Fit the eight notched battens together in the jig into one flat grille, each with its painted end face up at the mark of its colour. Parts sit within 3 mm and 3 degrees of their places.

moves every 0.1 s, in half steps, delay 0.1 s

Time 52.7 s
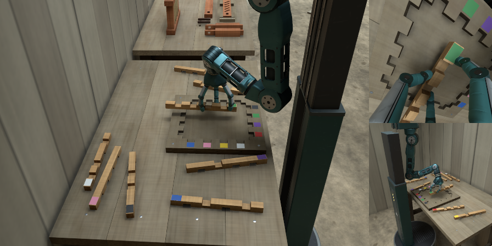C536 R526706564506600493491493401070t500496650i555532655m445532655e571666511

R518504500500500498500
R532506497
R546508496502500498500
R552508496502500496500
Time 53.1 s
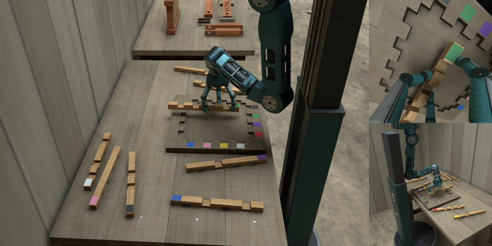C536 R530707564507599493490493401070t500496650i555532655m445532655e573666508

R550508494502500496500
R538506495
R524504498
R510502501500500498500
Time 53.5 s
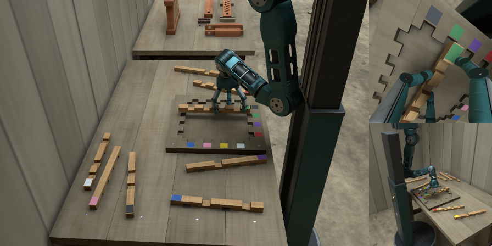C536 R541709563509599494490495401070t500496650i555532655m445532655e577663501

hold
hold
hold
R500508500
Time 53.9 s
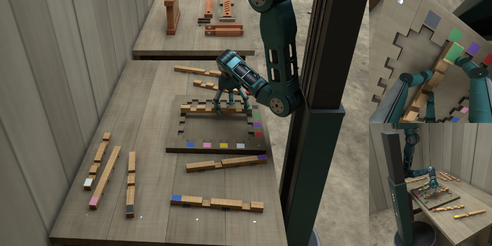C536 R542709563510599494490495401070t500496650i555532655m445532655e577663500

R502516498500500502500
R502518498
R500518500
R498518500
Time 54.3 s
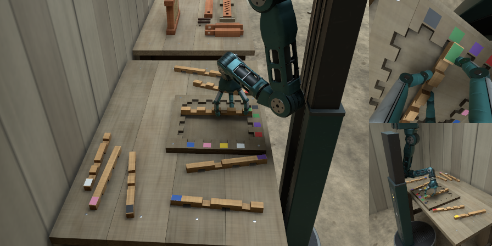C536 R542712563509599494490494401070t500496650i555532655m445532655e577663499

R500516500
R500512500
R500508500
R500504500
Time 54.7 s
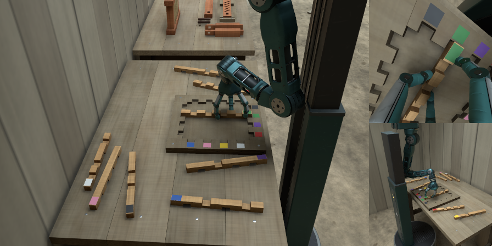C536 R542716563509599494490494401070t500496650i555532655m445532655e578663499

hold
hold
Rt500495500i505503500m495503500
Ri506503499
Rt500495499i507504499m493504499
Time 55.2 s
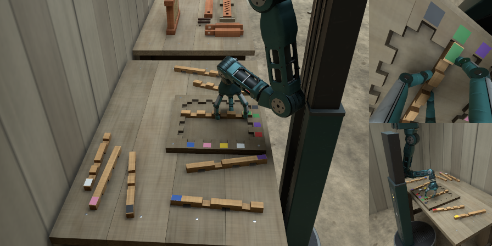C536 R542716563509599494490494401071t500495650i555532656m445532655e578663499

Rt500493501m492504498
Rt500494502i505503499m493504498
Ri505503499
Ri504502498
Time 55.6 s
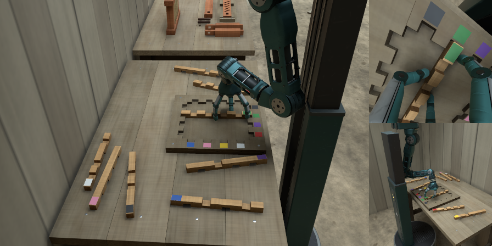C536 R542716563509599494490494401089t500487651i562536655m436537654e578663499

Rt500500501
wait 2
Rm500500499
hold
R500498500
R500490500
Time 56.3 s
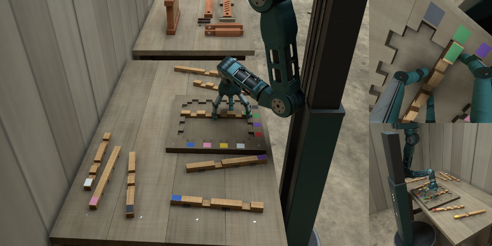C536 R542716563509599494490494401094t500486653i566538653m434538652e578663499

R500478500
R500460500
R500448500
R500454500
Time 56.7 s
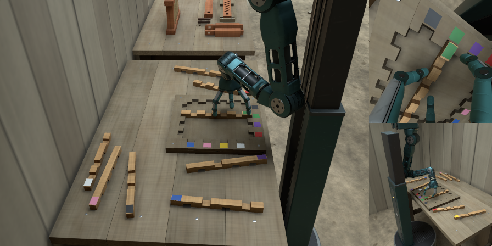C536 R542710563509599494490495401094t500486653i566538653m434538652e577663499

R500470500
R500486500
hold
hold
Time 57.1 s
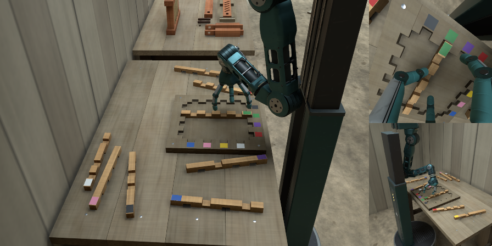C536 R542704563509599494490495401094t500486653i566538653m434538652e576663500

B501500500
B509500499
B521500497
B527500496
B522500497
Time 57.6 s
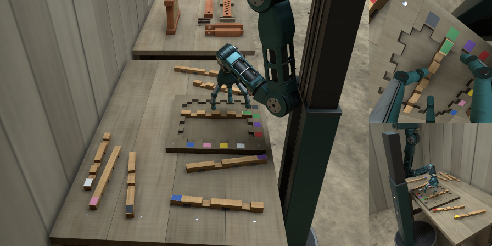C536 R539704563508599494490494401094t500486653i566538653m434538652e572663501

hold
hold
hold
hold
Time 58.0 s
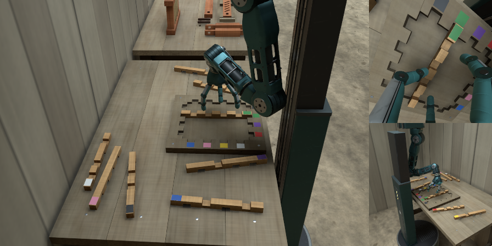C536 R531704564510599493489495401094t500486653i566538653m434538652e566664501

hold
hold
hold
hold
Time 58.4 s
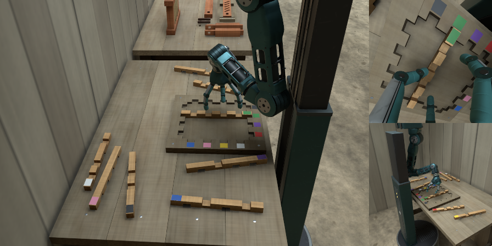C536 R533704564509599494489494401094t500486653i566538653m434538652e566663501

hold
hold
R492500505500496500500
R481500510500492500500
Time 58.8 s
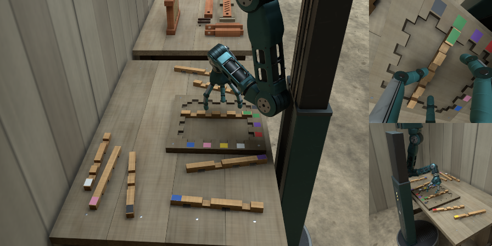C536 R533704564509599494490495401094t500486653i566538653m434538652e566663501

R465500517502486500500
R452500525502478502500
R434500528502470502500
R416500530502466504500
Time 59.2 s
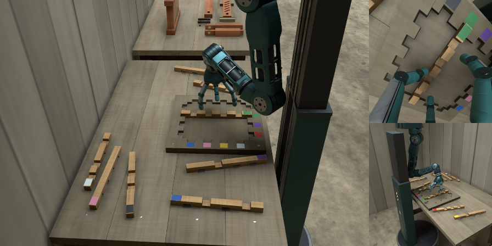C536 R526704567509599495501495400094t500486653i566538653m434538652e564665506

R400500523502462504500
R393500516504460504500
R388500504502460504500
R387498496503460506500
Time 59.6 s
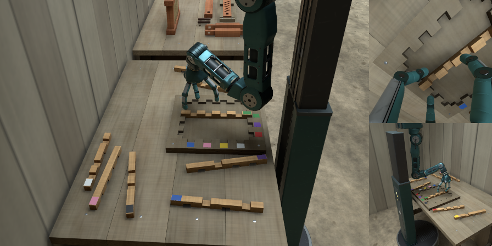C536 R505704573508600500528498404094t500486653i566538653m434538652e555667517

R384498485503460506500
R381500473503460506500
R380500461501460506500
R381500451501462506500
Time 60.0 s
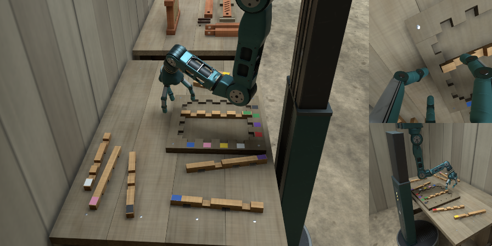C536 R480704569505600504556501417094t500486653i566538653m434538652e543667524

R382500439501462506500
R385500426499460506500
R388500414499460506500
R391500404499460506500
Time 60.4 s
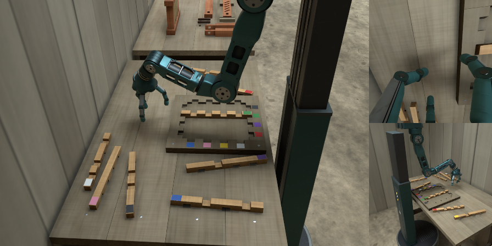C536 R454704556500600505578503437094t500486653i566538653m434538652e529664526

R395500391499460506500
R402500381499460506500
R412500372499460506500
R423502369497464506500
